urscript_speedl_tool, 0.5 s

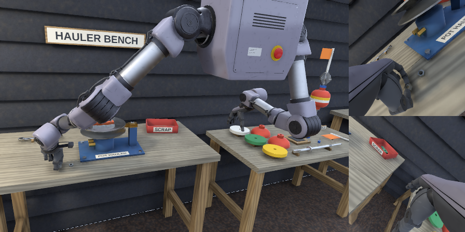R 376 437 1253, 0 100 0, -40 0 92, 96, tips 15 -12 123, 26 105 124, 5 106 125, -16 106 122, -40 102 103. L -465 575 927, 0 100 0, 31 0 -95, 4, tips 15 -32 108, 22 -58 110, 5 -43 64, -12 -41 57, -27 -39 52. Base. Camera 580, 2 31 95, 100 -8 0

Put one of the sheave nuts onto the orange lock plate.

speedl(in_tool([0.000, 0.000, 0.000, 0.00, 0.00, 0.00]), a=5) # right
rq_move(0) # right
set_thumb([0.000, 0.000, 0.000]) # right
set_index([0.000, 0.000, 0.000]) # right
set_middle([0.000, 0.000, 0.000]) # right
set_ring([0.000, 0.000, 0.000]) # right
set_little([0.000, 0.000, 0.000]) # right
speedl(in_tool([0.040, -0.027, -0.167, -0.01, -0.01, -0.25]), a=5) # left
rq_move(255) # left
set_thumb([0.000, 0.000, 0.000]) # left
set_index([0.000, 0.000, -0.002]) # left
set_middle([0.000, -0.002, -0.003]) # left
set_ring([0.000, -0.002, -0.001]) # left
set_little([0.000, -0.002, -0.001]) # left
set_base([0.000, 0.000, 0.000])
